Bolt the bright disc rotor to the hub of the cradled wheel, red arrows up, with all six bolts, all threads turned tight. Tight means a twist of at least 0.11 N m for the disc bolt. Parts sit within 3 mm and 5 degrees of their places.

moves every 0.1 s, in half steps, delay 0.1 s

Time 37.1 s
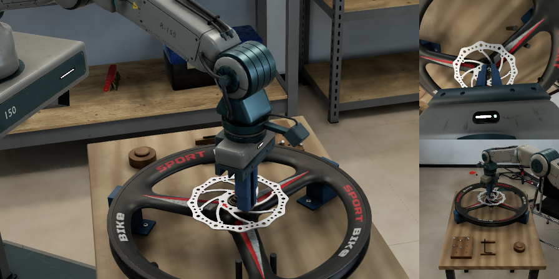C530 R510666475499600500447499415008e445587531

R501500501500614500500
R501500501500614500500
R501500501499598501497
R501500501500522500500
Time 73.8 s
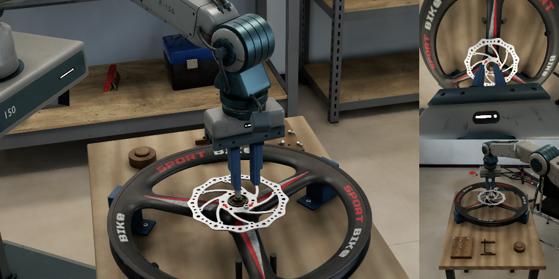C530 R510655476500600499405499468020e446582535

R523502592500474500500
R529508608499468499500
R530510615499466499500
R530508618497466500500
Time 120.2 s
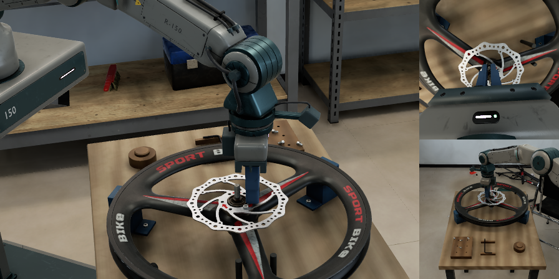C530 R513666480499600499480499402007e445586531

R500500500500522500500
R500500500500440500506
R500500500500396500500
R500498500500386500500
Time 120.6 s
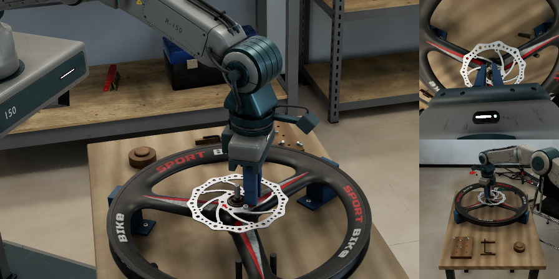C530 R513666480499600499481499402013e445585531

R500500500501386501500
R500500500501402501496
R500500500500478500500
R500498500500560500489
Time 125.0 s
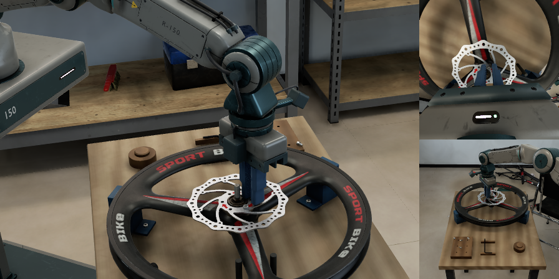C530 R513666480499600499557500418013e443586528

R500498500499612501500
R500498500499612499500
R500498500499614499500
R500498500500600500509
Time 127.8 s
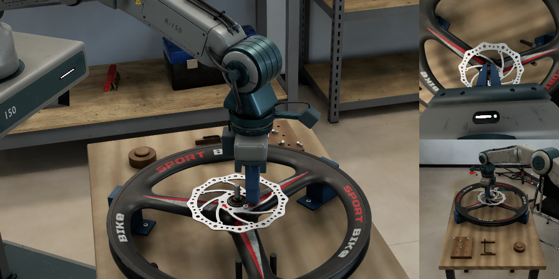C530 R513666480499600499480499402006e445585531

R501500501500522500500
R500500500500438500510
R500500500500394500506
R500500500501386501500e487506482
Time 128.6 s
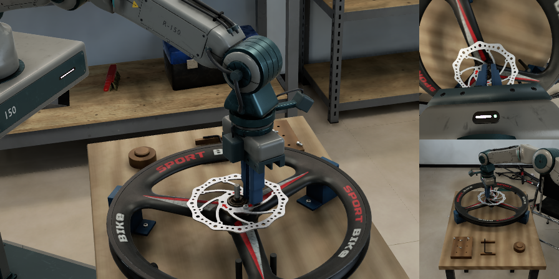C530 R513666480499600499551499414008e443586529

R500500500500604500500
R500500500499612499500
R500500500499614499500
R501500501499600499497
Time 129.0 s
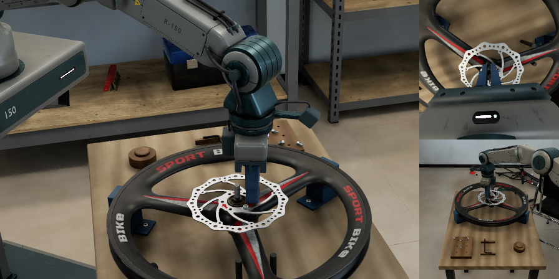C530 R513666480499600499480499402006e444585530

R501500501500522500500
R500500500501438501506
R500500500501394501500
R499500499500386500500
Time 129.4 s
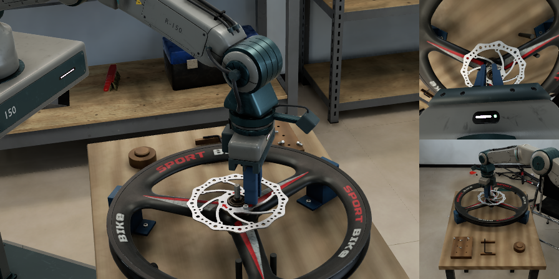C530 R513666480499600500481499402012e445586531

R500500500500386500500
R500500500500402500497
R500500500500478500500
R500500500500562500489
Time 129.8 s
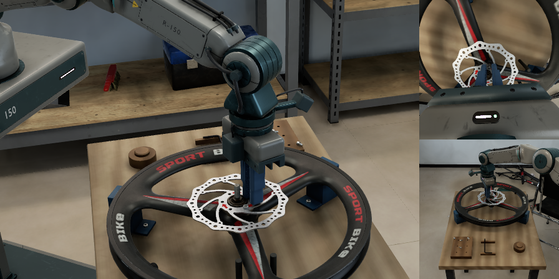C530 R513666480499600499551500414009e443586529

R501498501500604500500
R501498501499614499500
R500498500497614500500
R500498500499598501497
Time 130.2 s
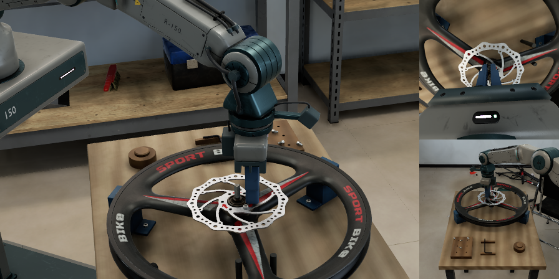C530 R513666480499600499480499402007e444585531

R500498500500522500500
R500498500500438500506
R500498500500396500500
R500502500501388501500
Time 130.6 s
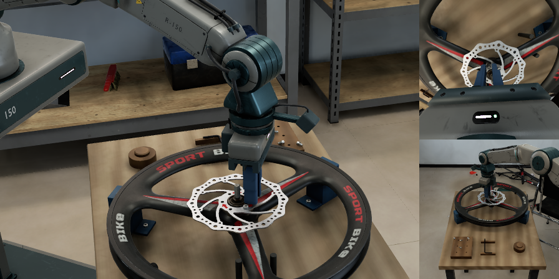C530 R513666481499600499482499402013e445585531

R500502500501386501500
R500500500501394499500
R500498500501432499500
R499500499500474500500
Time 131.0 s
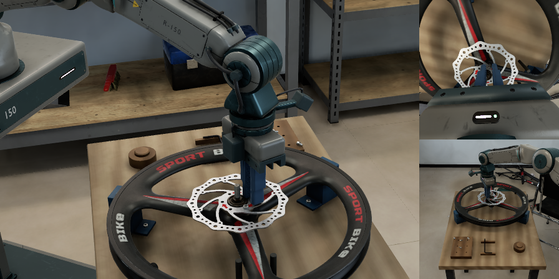C530 R513666480499600499555500416013e443586529

R500502500
hold
R499498501500508500496
R500500500500546500500
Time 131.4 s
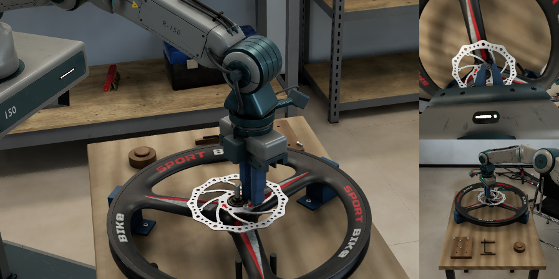C530 R513666480499600499559500419012e443586528

R500500500500586500492
R501500501499608499500
R501500501499614499500
R500500500500614500500
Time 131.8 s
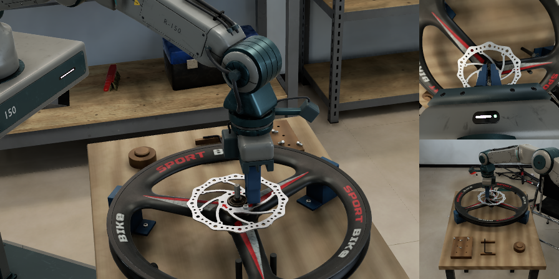C530 R513666480500600499501499400007e444585530

R500500500500604500497
R500500500500552500500
R500500500500468500500
hold
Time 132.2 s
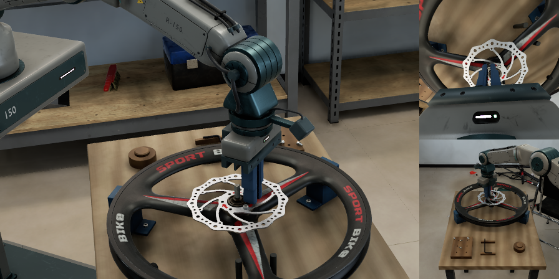C530 R513666480499600499452499413006e446585532

hold
hold
hold
R500500500500500500506
hold
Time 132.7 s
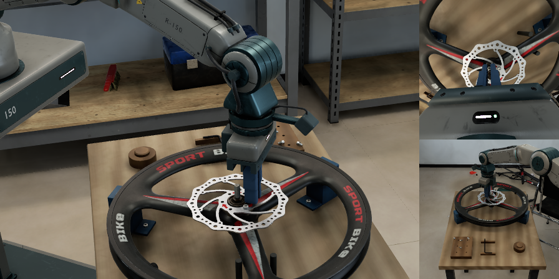C530 R513666480499600499466499406006e445585532

hold
hold
R500490500
R500470500
R501458507500500500508
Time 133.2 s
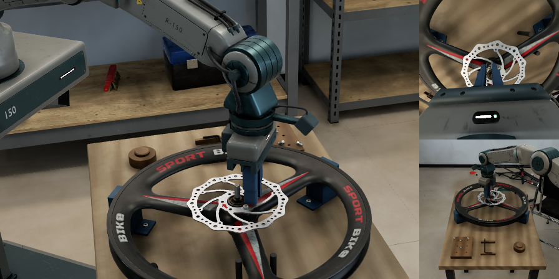C530 R513665480499600499466499406012e445585532

R506464522500504500500
R515480543500508500500
R525496569500512497500
R532504592500518497500
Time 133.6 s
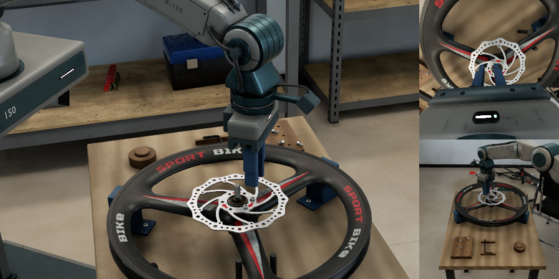C530 R514659485499600499464499407020e445580535

R535506608499520499500
R538508614499522499500
R537508617500522497500
R537508617500522497500
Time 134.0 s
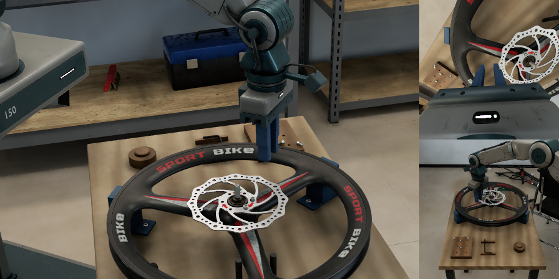C530 R522660506501600498451499413020e448571546

R539508618500522500500
R540508617499522499500
R539510615499522499500
R534520607499520499500
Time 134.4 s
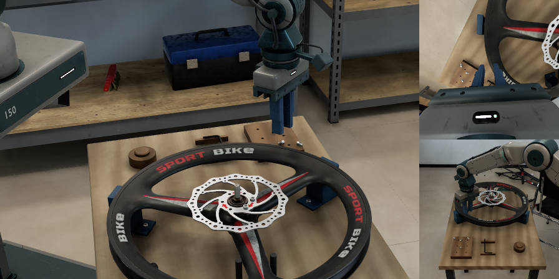C530 R530662531502600498438500422020e453568560

R530538591499516499500
R525558569499512499500
R519570548500510500500
R511568530500506500500
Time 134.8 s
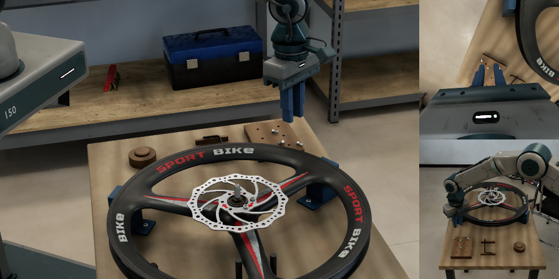C530 R536669551503600496428499430020e458571571

R508552517500504500500
R504532510
R501514504
hold
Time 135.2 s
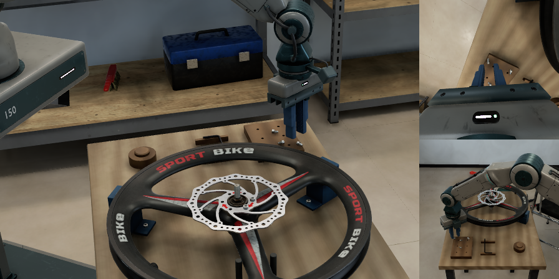C530 R538680555503600496426499433020e462578574

hold
hold
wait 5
R501510499496504496497
R501522499495508494500
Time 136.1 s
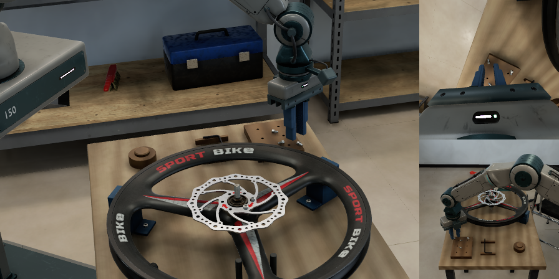C530 R538681555503600496426499433020e462578574

R500524500496506496500
R500518500
R500510500
hold
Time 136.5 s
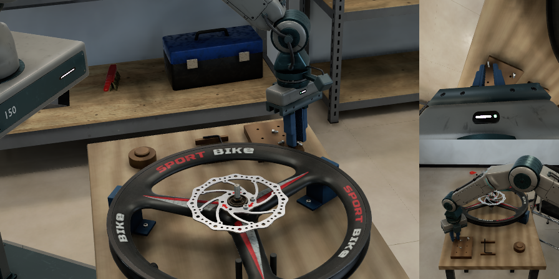C530 R538685555506600493423500436017e463580575

hold
R500500500500500500483
hold
hold
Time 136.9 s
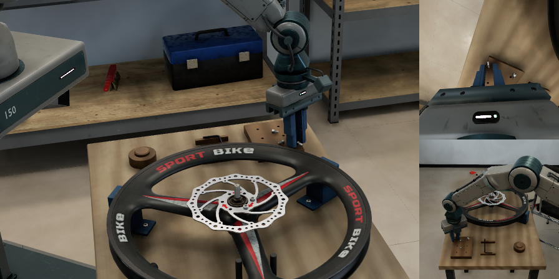C530 R538685555506600493423500436007e463580575

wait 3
R501498499
R501490499
R499470499500502500500
R497448494500508500500
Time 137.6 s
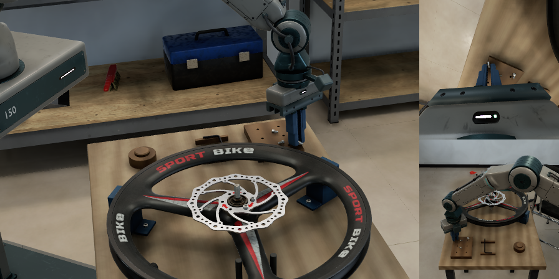C530 R538684555506600493423500436007e463579575

R492422483504522502500
R486404469505536503500
R480408454505552503500
R475426439505566503500
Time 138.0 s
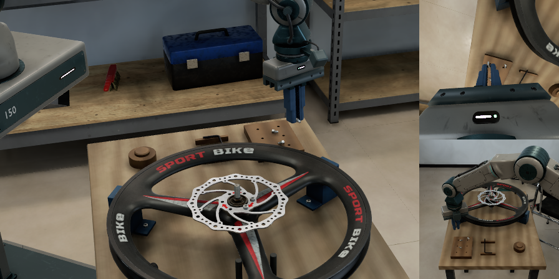C530 R536667551503600495412500452007e459571575

R467452422505578503500
R462470410504588502500
R460484404504592499500
R459488403506592497500
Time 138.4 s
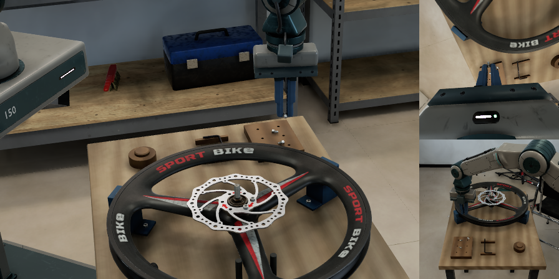C530 R529658534500600498400500509007e456567570

R456488397515588492500
R456488394528580483500
R455488393547560466500
R456488397558540448500
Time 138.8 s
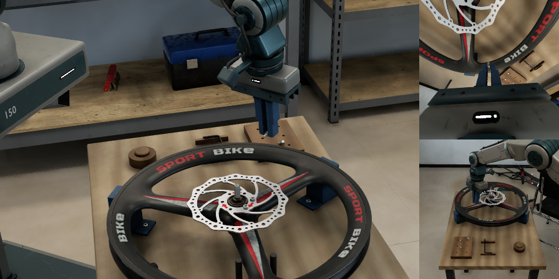C530 R520655513510599511424501565007e451566558

R457486399562530434500
R460486404558528430500
R463488407552526426500
R464488412545524427500
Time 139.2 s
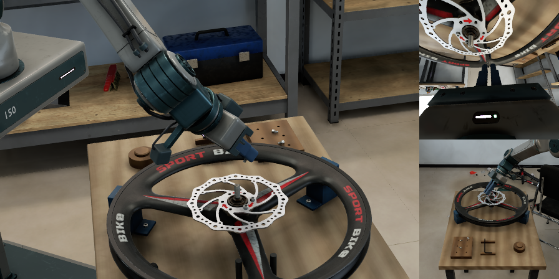C530 R512653492556572541441500581007e431567528

R467492425536522438500
R475496442527516452500
R486514467516510467500
R494534481508506482500
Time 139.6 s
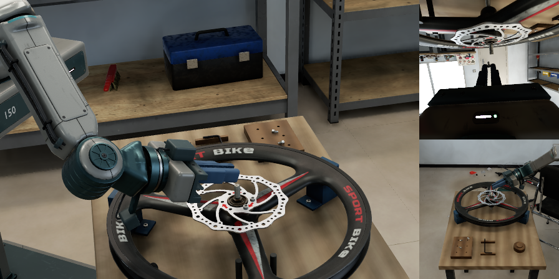C530 R505652477584532544453501588007e413581509

R499542493503502492500
R500536500
R500522503500500500500
hold
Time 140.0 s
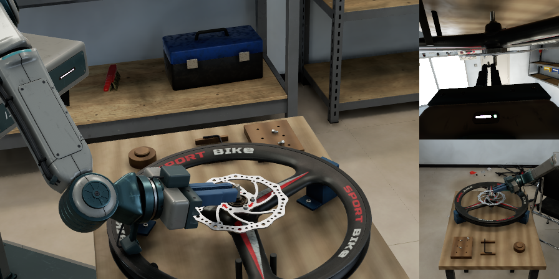C530 R505660476586526544454501589007e411591504

R500500500
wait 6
R500500503
R500502503503500500500
hold
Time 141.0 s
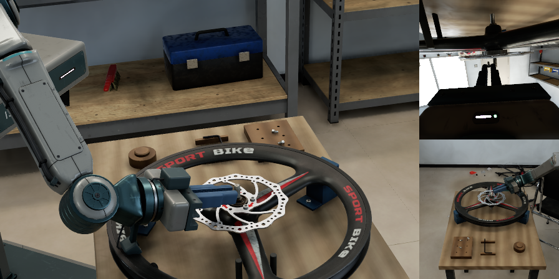C530 R505660476586526544455501589007e411591504

R500504500
R500504500
R500506500
R500506500
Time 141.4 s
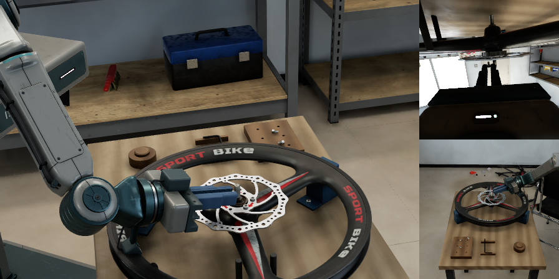C530 R505661476586526544455500589007e411592504

hold
R500504503
R500504500
R500504500
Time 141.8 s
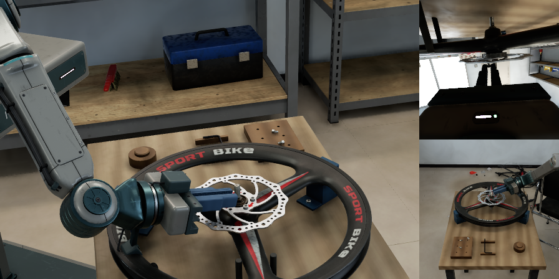C530 R505662476586526544455500589007e411593504

hold
hold
hold
R500500500
R500504500
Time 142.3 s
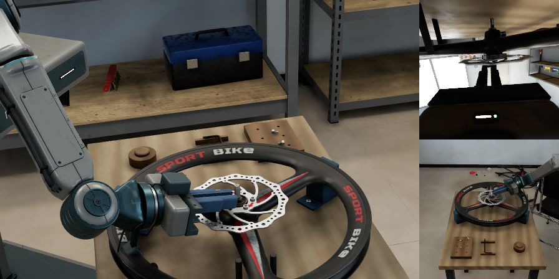C530 R505662476586526544455500589007e411593504

hold
R500504500
R500504500499502499500
hold
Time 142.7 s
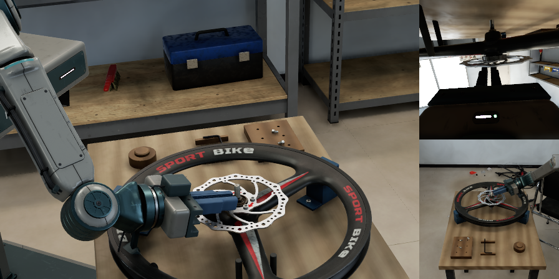C530 R505663476586526544455500589007e411594504

R500504500
R500504500
hold
hold
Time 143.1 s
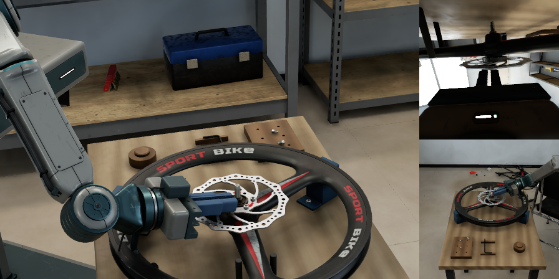C530 R505664476587525543455500589007e411594504

R500502500499500501510
R500502500499500501506
hold
R501488499498500504500
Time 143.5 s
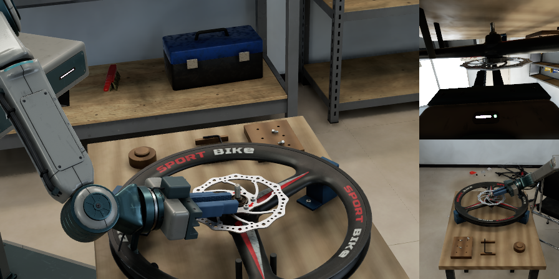C530 R505664476586526543455501589013e411594504

R503478497497498511500
R501480499490494522500
R499490499481490533500
R499496499470484548500
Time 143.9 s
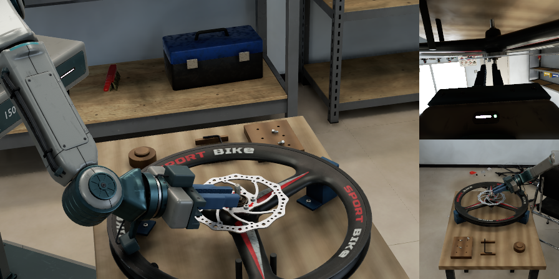C530 R505661475582538544453500588013e413589506

R499498499463476560500
R499500499457472568500
R497502497451472568500
R496502498445466565500
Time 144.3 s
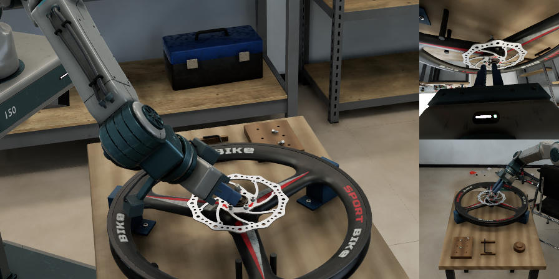C530 R505661475549578538439500579013e427581516

R496502498444458558500
R496504498445446547500
R496504498453436534500
R499504501466426519500
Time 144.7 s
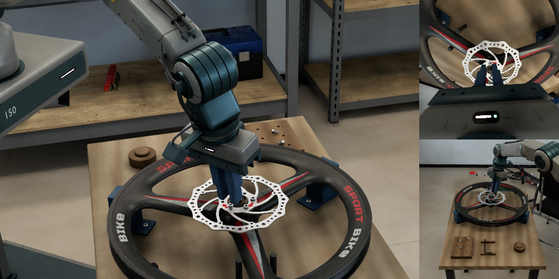C530 R504661474507599510416501554013e442581530

R500506503483420508500
R497506503494426503500
R500506503499440501500
R501510504500460500500
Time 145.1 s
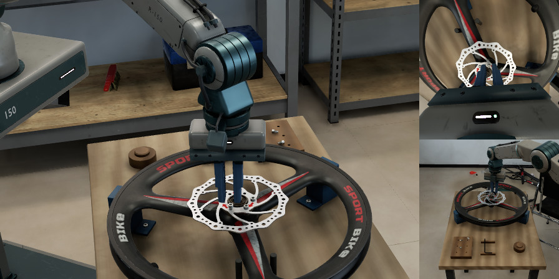C530 R504662474500600500400500503013e445579535

R501514504500476500500
R500508503500488500500
hold
R500500500
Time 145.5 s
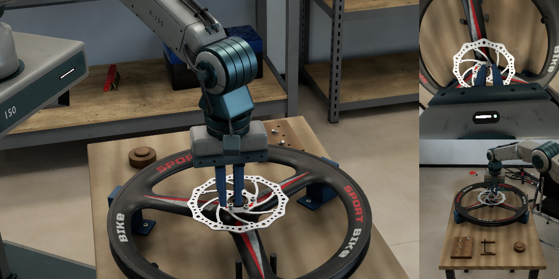C530 R504664475499600499401499487013e445579535

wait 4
R500502497
R499504496
R499506499
R500506500
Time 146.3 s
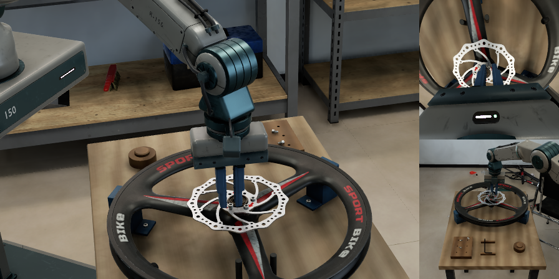C530 R504664475499600500401499487013e445580534

R500506500
R500506500
hold
R500502500500508500496
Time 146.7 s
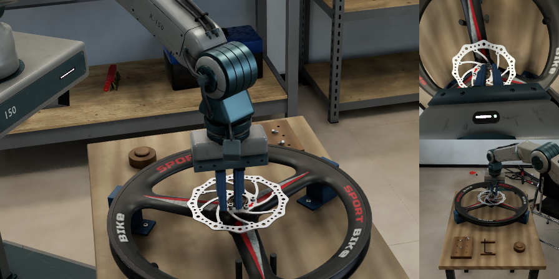C530 R504665475499600500401499487013e445581534

R500500500500546500500
R499500499500588500492
R499500501500610500500
R500500500500614500500
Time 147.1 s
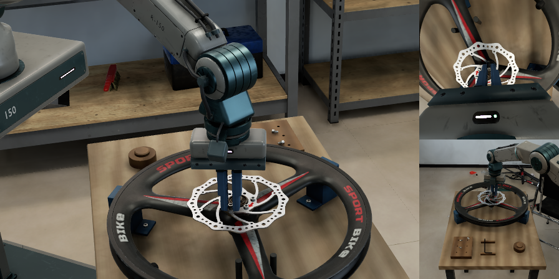C530 R504666475500600500402500519007e446581535

R500500500500614500500
R500500500499600501497
R501500499499524501500
R501500499500440500506
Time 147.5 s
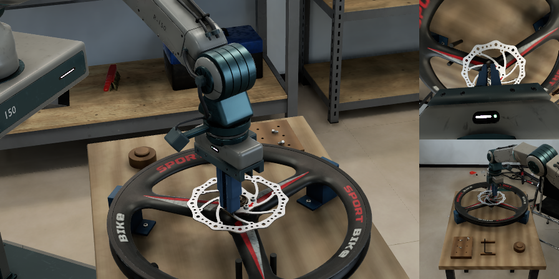C530 R504666475499600500445500583007e449582538

R501500499501396499500
R500500500501386499500
R500498500500386500500
R500500500500402500496
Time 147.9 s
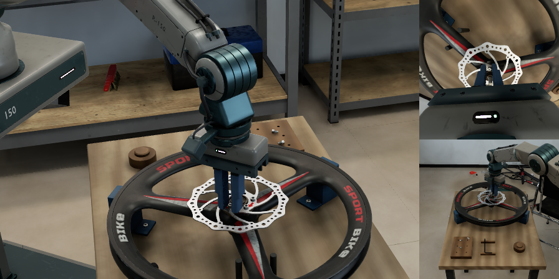C530 R504666475500600500408499539013e447582536

R500500500500478500500
R499500501500560500492
R499500501500604500500
R499500501500614500500
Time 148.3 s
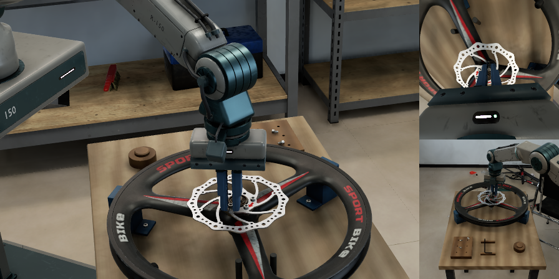C530 R504666475499600500402500520007e446581535

R500500500499614501500
R500500500499598501509
R501500499500522500500
R501500499500440500510
